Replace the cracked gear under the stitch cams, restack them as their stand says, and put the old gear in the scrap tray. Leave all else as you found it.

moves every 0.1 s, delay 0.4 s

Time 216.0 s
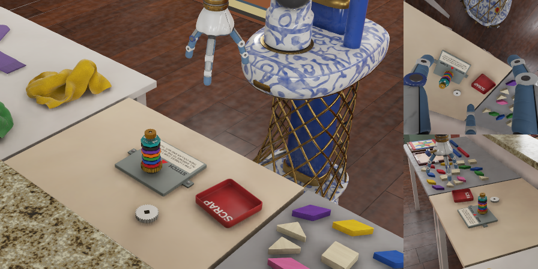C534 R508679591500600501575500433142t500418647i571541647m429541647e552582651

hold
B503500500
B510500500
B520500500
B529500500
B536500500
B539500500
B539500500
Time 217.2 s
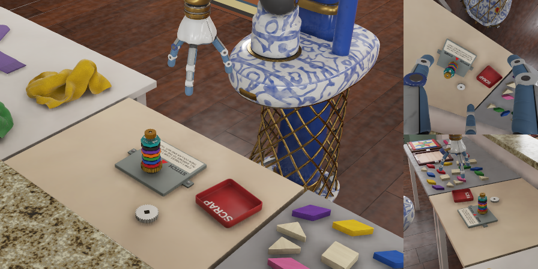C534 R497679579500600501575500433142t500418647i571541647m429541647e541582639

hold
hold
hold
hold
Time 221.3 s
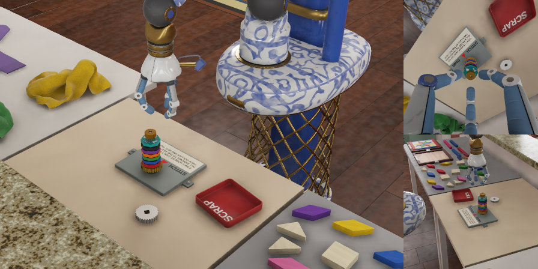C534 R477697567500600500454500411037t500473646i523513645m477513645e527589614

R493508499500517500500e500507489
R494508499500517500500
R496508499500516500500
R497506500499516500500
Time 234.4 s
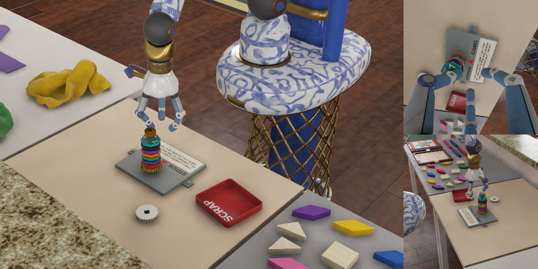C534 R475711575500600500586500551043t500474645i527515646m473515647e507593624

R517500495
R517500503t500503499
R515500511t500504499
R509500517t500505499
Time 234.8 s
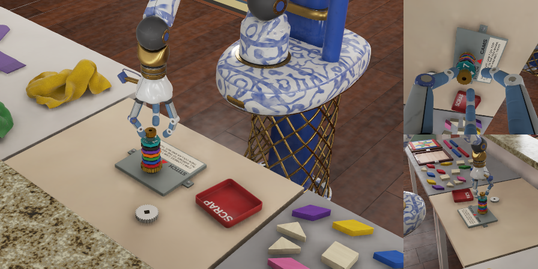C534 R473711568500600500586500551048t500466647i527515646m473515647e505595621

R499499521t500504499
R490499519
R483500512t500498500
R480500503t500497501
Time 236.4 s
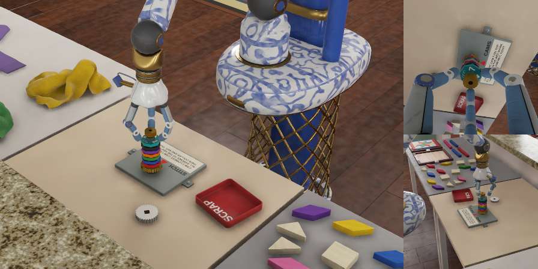C534 R470713566500600500586500551047t500467647i527515646m473515647e503597619

R500499500500534500500t500503500i498499500m502499500
R500499500500543500500t500505499i495497499m505497499
R500499500500547499500t500499500i500500501m499501500
R500499500499548499500t500499500
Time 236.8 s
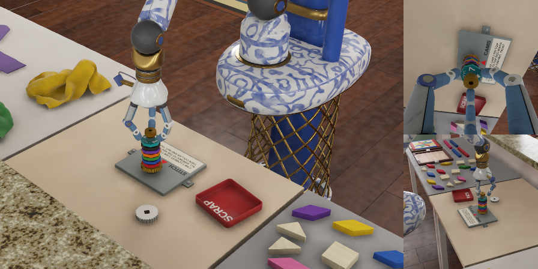C534 R470713566500600500591500542044t500470647i526515646m474515647e504597619

R500498500499548500500
R500498500500548500500i501501500
R500499500500549499500
R500499500500548499500
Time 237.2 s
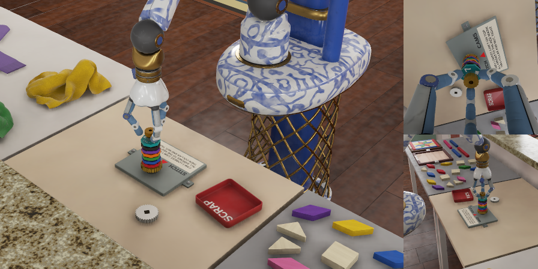C534 R470712566500600500598500480036t500474646i523513646m477513646e507597616

R500498500500548500500
R500498500500548500500t500502500i498499500m502499500e513501490
R500499500500548499500t500503499i496498499m503498499
R500499500500547499500t500507498i491494497m509495497
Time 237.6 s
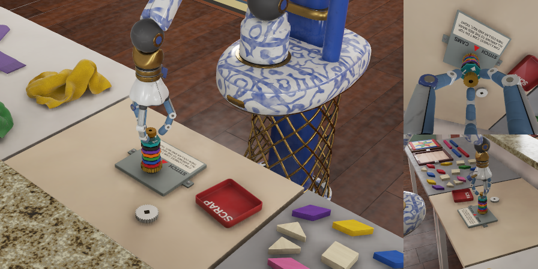C534 R470712566500600500560500420039t500473646i524514647m476514646e511596613

R500499500500538500500t500504500i497498500m503498500
R500499500500527500500t500503501i497498501m502499501
R500500501500514500500t500499501i498499501m501500502
R500500501500502500500t500497501i497498501m502498501
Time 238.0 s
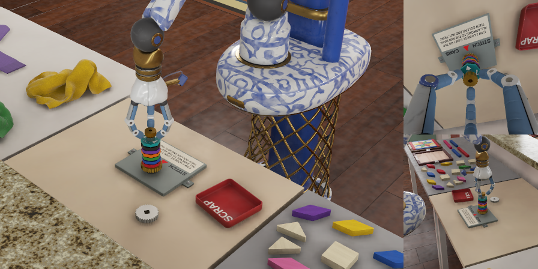C534 R470711566500600500494500400035t500475646i522513646m477513646e516596609

R500500500500487500500t500497500i499500500m504498500
R500500500500475500500t500505499i495497498m504497498
R499500500500461500500t500512496i488493493m512494494
R500499500500451501500t500517493i481489489m518490489
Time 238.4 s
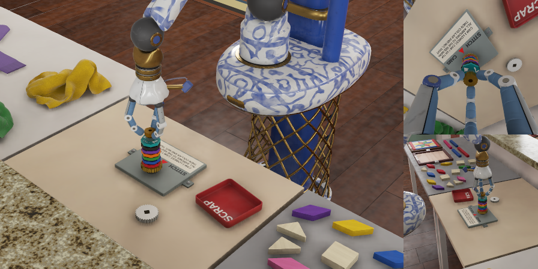C534 R470711566500600500461500408028t500477646i518510647m481511647e518597607

R500499500500446501500t500515493i480489488m519490489
R500499500500446501500i481489489m518490490
R500499500500455500500e493499506
R499498500500467500500
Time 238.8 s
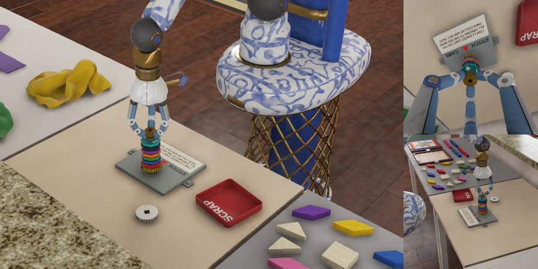C534 R470711566500600500504500400023t500479646i516510646m483509646e516596609

R499498500500483500500
R500498500
R500498500
R500498500500500500500
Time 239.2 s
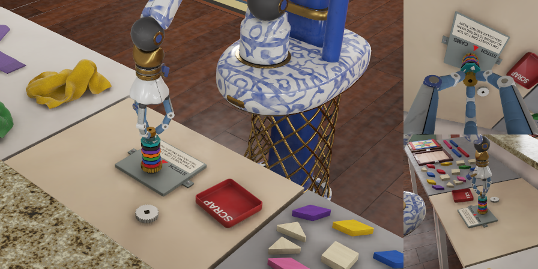C534 R470711566500600500569500427022t500480646i516510646m484509645e512596613

hold
hold
R500497500
R498493501
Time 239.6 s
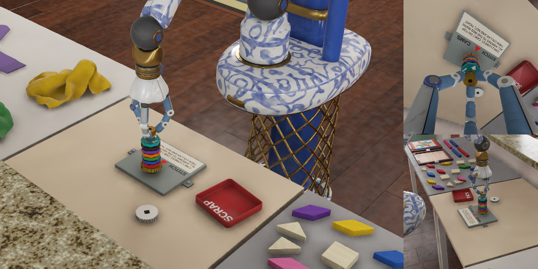C534 R470710566500600500575500434022t500480646i516510646m484509645e512595613

R489492501500503500500
R479496502500506500500
R466505503500510500500
R457514504500513500500
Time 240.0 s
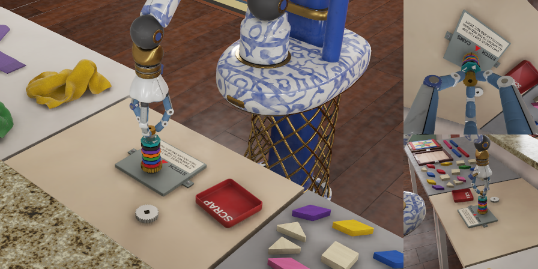C534 R470709566500600500575500434022t500480646i516509646m484509645e512595614

R453522504500514500500
R454526503500514501500
R457529503500514501500
R459532503499514501500
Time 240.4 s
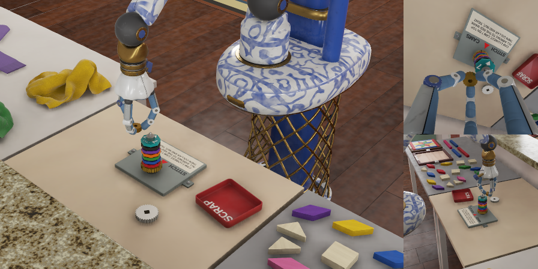C534 R459709567500600500567500426022t500480646i516509646m484509645e508597613

R462536503499514501500
R467539503500514501500
R477537502500511500500m518492490
R487532501499508501500
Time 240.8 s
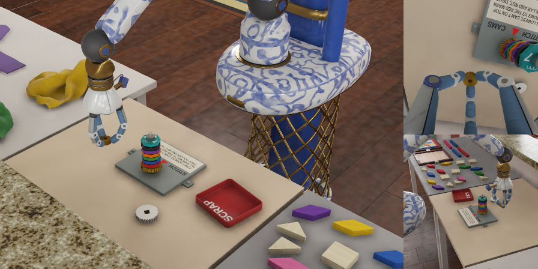C534 R442719568500600500553500415022t500480646i516509646m484509645e496610609

R495522500499505501500
R499512500
hold
hold
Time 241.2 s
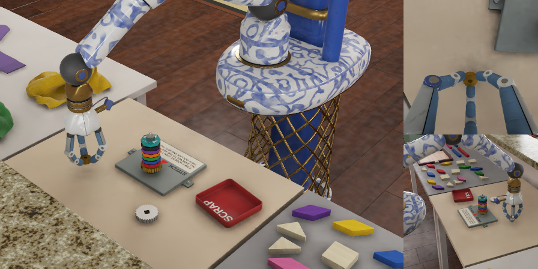C534 R428737570501600500535500406022t500480646i516509646m484509645e485627605

hold
Rt500511495i485492492m513493493
R500499500t500504499i495497498m505498498
Rt500499500i501500500m499500500
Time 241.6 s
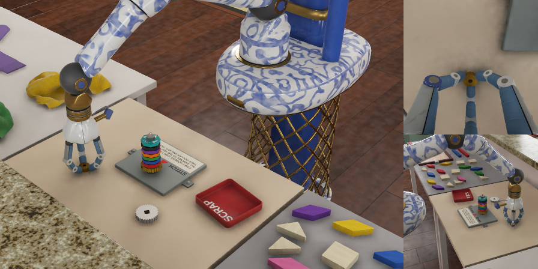C534 R427741570500600500532500405022t500480646i516509646m484510645e483631605

R500499500t500499500i501500500m499501500
Rt500498500i501501500m499501500
Rt500498500i502501500m499501500
Rt500495500i505503500m496502500
Ri506503500m495503500
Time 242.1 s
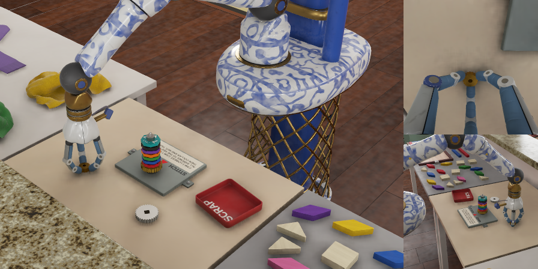C534 R427741570500600500532500405023t500479646i516510646m483510646e484631605

hold
R500498500
R500493500t500499500
R502485500t500502500i498499500m501499500
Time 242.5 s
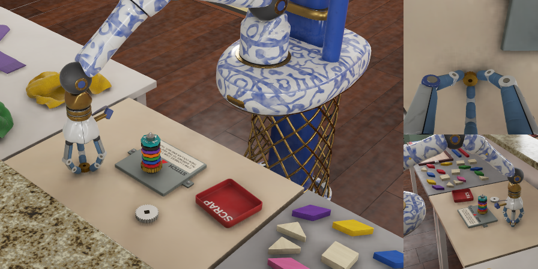C534 R427741570500600500532500405030t500476646i519512646m481511646e484631605

R507472500t500504500i496498500m503498500
R514461499
R523456498t500503500i497498500m503498500
R530459498i497498499e528463503
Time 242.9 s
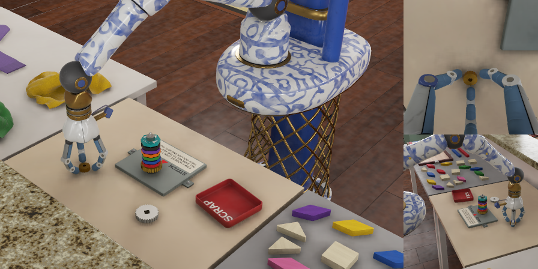C534 R427740570500600500532500405038t500473646i524514646m477514646e484630605

R536462498t500505498i493496497m506497498
R540465497t500499500i500499500m499500500
R542469497t500502499i497498499m503498499
R544473496t500499502i503501502m498501502
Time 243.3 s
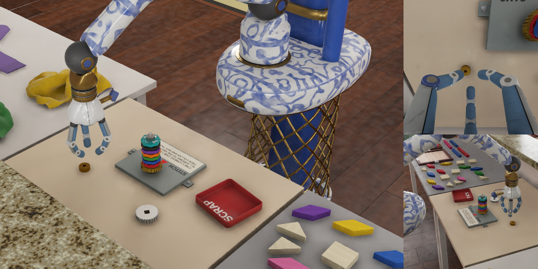C534 R433725569499600499532500405031t500477646i520512646m479512646e490618607

R547480496t500501500i498499500m502499500
R546488497t500504499i495497498m505497498
R537503497t500499500i501501500m499501500
R523517498i503502501
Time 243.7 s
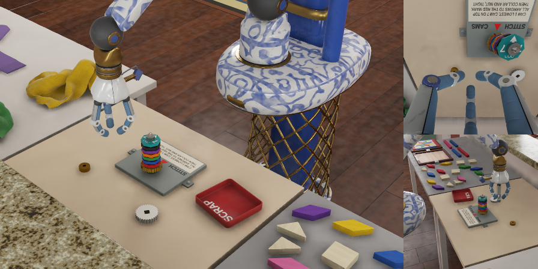C534 R449710568499600499532500405026t500478645i517510645m482510645e504603610

R510523499
R504521500t500501501i500500501m501500501
R500514500t500504501i497498501m503498501
R500508500i496498500
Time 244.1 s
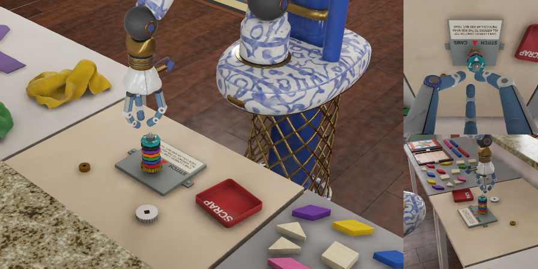C534 R467706567499600499532500405020t500481645i515508645m484509645e515594612

R500504500t500505500i496498500m504497500
Rt500503499i497499499m503498499
Rt500505498i494496497m506497497
Rt500505497i493495496m506497496
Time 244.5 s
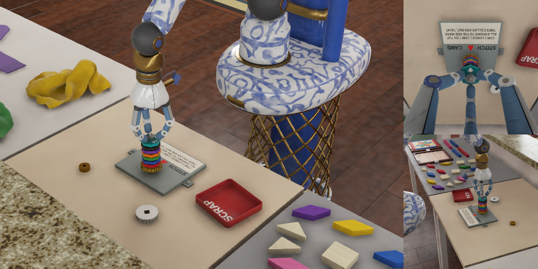C534 R470714566500600500532500405025t500480647i518510647m482510647e513597609

Rt500505498i493495497m506497497
Rt500505498
R500500500
R500495500
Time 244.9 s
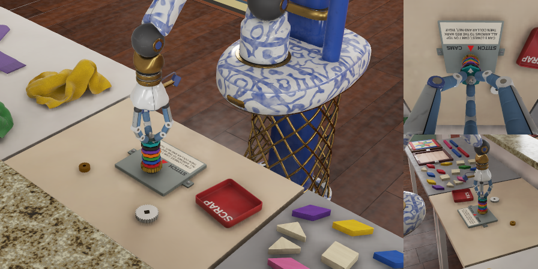C534 R470715566500600500532500405018t500483646i515509646m485508646e513597609

R500489500
R500484500
R498484500
R489488497
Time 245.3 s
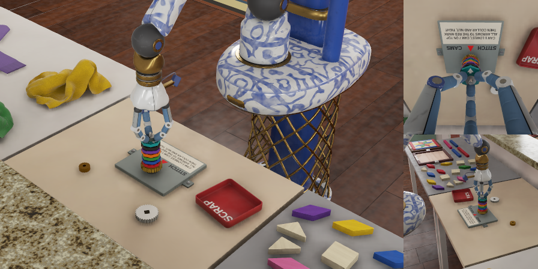C534 R470715566500600500532500405016t500484646i514508646m486508646e513597609

R479494493
R466505489
R458515486
R455522485
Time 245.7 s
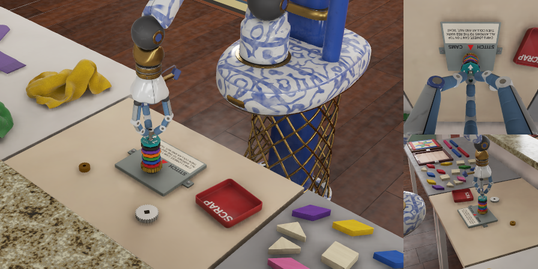C534 R470709566500600500532500405016t500484646i514508646m486508646e515595611

R456526486
R458529486
R460533487
R464537488
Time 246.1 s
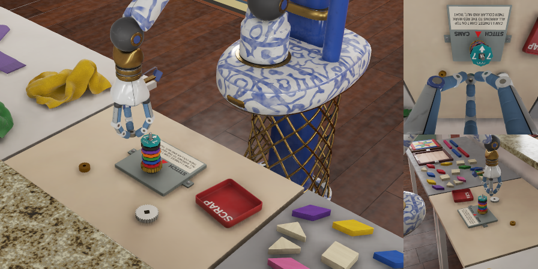C534 R457711562500600500532500405016t500484646i514508646m486508646e507602607

R468540489i493494496
R477538493
R486533496t500504498i495496497m504498499
R494521498t500501499i498499499m501499499
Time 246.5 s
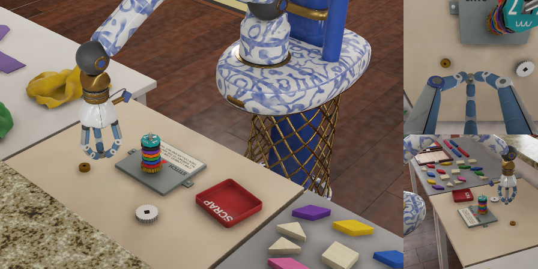C534 R439723556501600500532500405016t500484646i514508646m486508646e494620601

R498511499t500499500i500501500m499500500
Rt500499500i501501500m499501500
Rt500498500i502501500m498501500
Rt500498500i502501500m498502500
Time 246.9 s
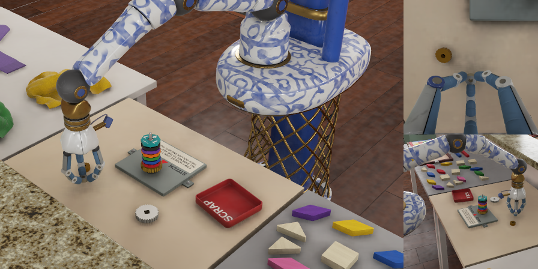C534 R429737553501600500532500405016t500484646i514508646m486508646e486639598

Rt500494500i505503500m495503500
Ri505503500
hold
R500499500t500498500m498501500
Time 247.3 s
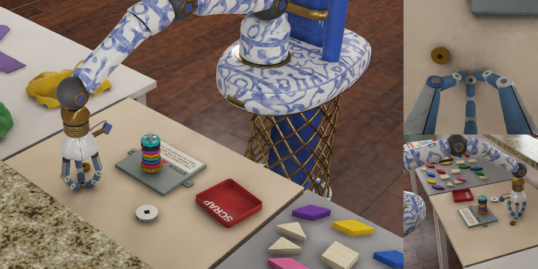C534 R428741553500600500532500405020t500482646i515509646m485509646e485641598

R500493500t500493500i506503500m493504500
R501485501t500488500i511506500m489506500
R505471502t500489500e509477501
R510459503m493504500
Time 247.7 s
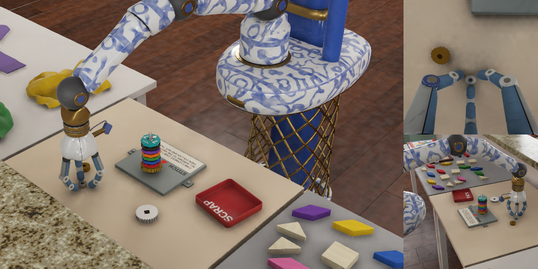C534 R428741553500600500532500405031t500476646i520512646m480511646e485641598

R519455506
R527458509
R533463511
R537466512
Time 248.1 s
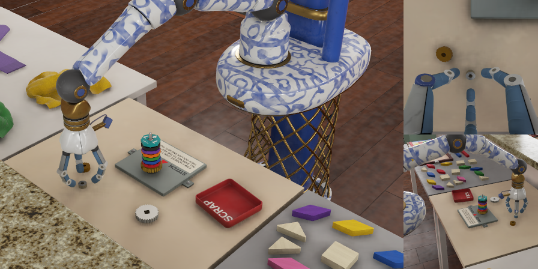C534 R429735553500600500532500405051t500466647i529517647m472516646e487636598

R541471514
R544476515
R546482515
R546489515
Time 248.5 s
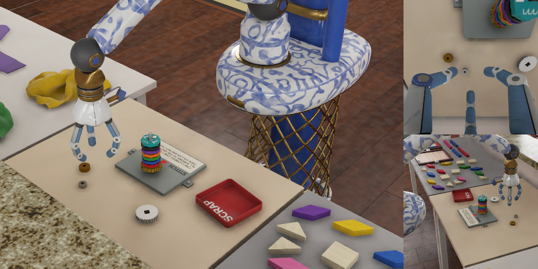C534 R439717556499600499532500405057t500464646i531518647m468518646e496616602

R538502512
R527514509
R515524505
R505527502t500502500i498499500m502499500
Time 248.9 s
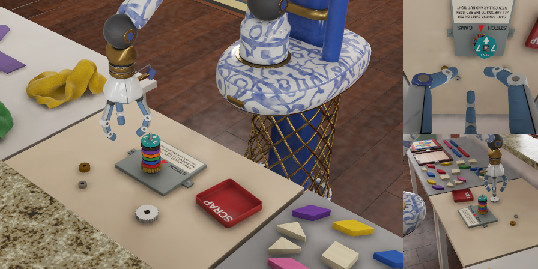C534 R455707561499600499532499405057t500464646i532518647m468518646e509600609

R500520500t500505500i496498500m504498500
R500511500
Rt500505500i496498500m504498500
R500501500t500505500i496497500m503498500
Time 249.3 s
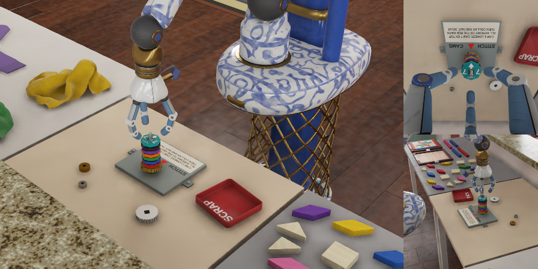C534 R469710566499600500532500405057t500464646i532518647m468518646e514596611

Ri496497500m503498500
Rt500501500i499499500m500500501
R500497500t500506498i492495497m507496498
R500483500t500513495i484491493m515491494
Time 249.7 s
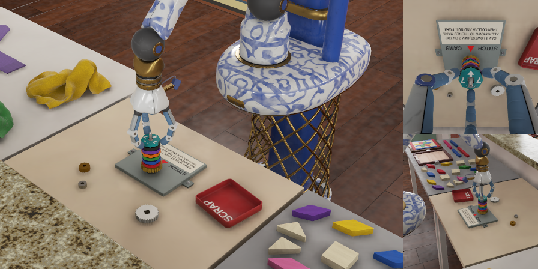C534 R470717566500600500532500405048t500469646i528516646m472516646e512598609

R500470502t500517493i479488490m520488490
R501475511m519489491
R501489522
R501504534
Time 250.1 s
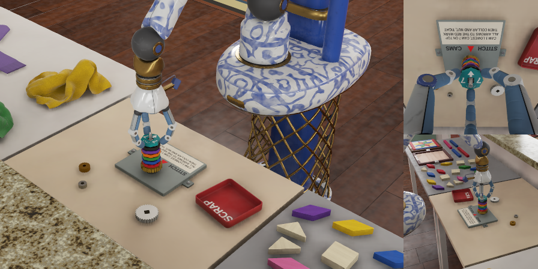C534 R470716566500600500532500405044t500470647i526515646m474515646e512598609

R502514544e501492514
R502522548
R502526547
R501529545
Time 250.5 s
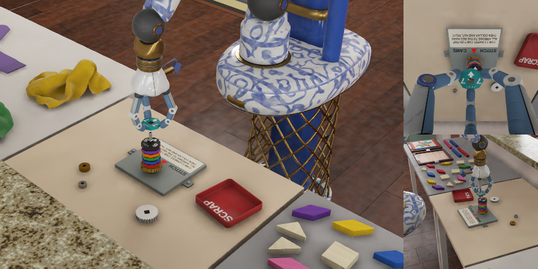C534 R470708573499600500532500405042t500472646i525515646m475515646e515593615

R502532542
R502536539
R501538534t500511496i485491494m514492494
R500536523t500504499i495497499m505497499
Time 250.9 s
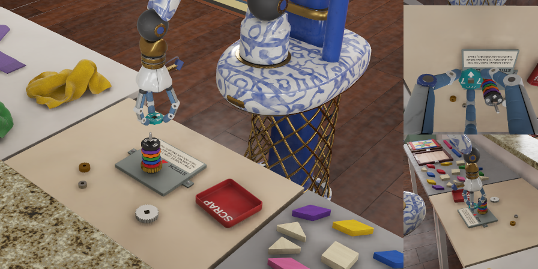C534 R471718592500600499532499405042t500472646i525515646m475515646e514591621

R501531513t500499500i501500500m499500500
R501521506t500499500i501501500m499501500
R500510502t500498500i501501500m499501500
R500503500t500498500i502501500m498501500
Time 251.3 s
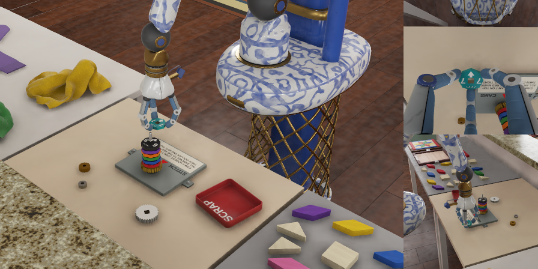C534 R472733608500600499532499405042t500471646i525515646m475515646e504595623

Rt500495500i504502500m496502500
Ri505503500m496502500
Rt500495500i506503500
R500499500t500496500i506503500
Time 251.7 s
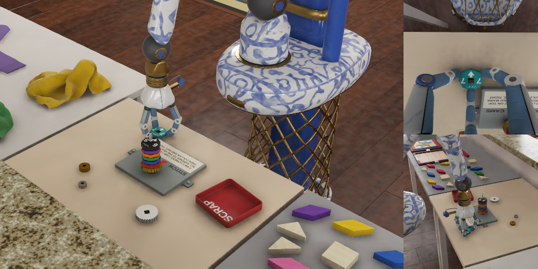C534 R472741610500600499532499405047t500469646i527516646m473516646e496601622

R500494500i505503501
R500486499t500499500i501501500
R500473493t500501500i499499500
R500462486i498499500
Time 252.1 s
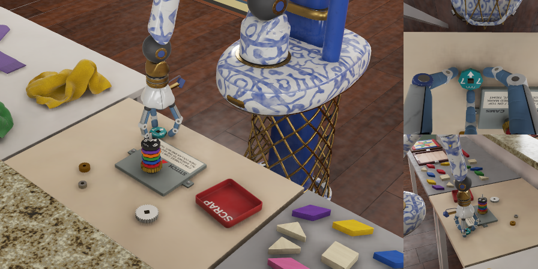C534 R472741610500600499532499405056t500464646i531518646m469518646e496601621

R499460477
R499462470
R498465464
R498468460
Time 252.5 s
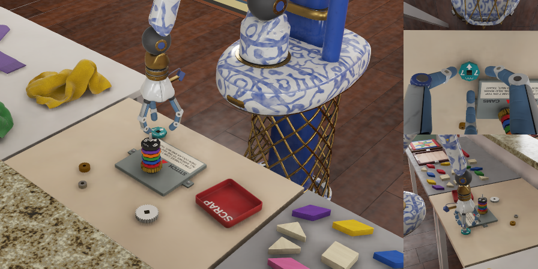C534 R472733608500600499532499405059t500463646i533519646m469518646e501597623

R498472458
R498476457
R498481455e506506483
R498486455
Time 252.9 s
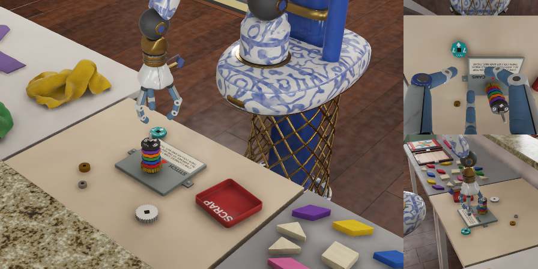C534 R472717595500600500532500405057t500463646i532519646m469518646e513590623

R499498461
R498512473
R499527486
R500535496t500502500i498499500m502499500
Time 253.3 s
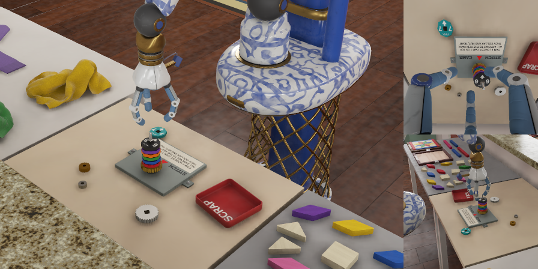C534 R470707576500600500532500405057t500463646i532519646m469518646e517591618

R500527500t500504500i493496500m504498500
R500514501i496498500
Rt500504500i496498500m504498500
Rt500504500i496498500m504498500
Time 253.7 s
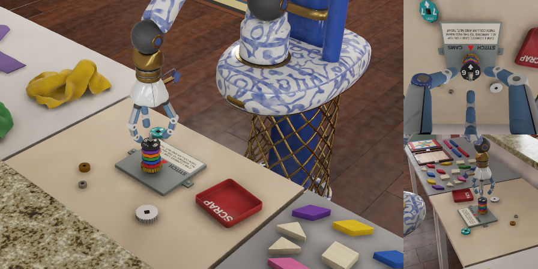C534 R470714566500600500532500405057t500463646i532519646m469518646e514597610

Rt500504500m504498500
Rt500499500i500499500m500499500
R500498500t500505498i493495497m508495497
R500491500t500512496i485491494m515491494
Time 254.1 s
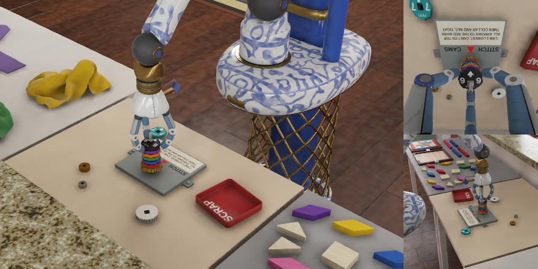C534 R470720566500600500532500405048t500468646i527516646m473516646e512600607

R500482500t500517494i480489491m520489491
R500475500
R499473502
R495479510t500514495
R490489521
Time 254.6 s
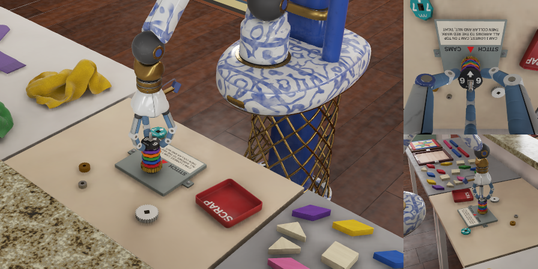C534 R470718566500600500532500405043t500469646i526514646m475514646e512599608

R484502532
R480512540
R479520543
R480525542
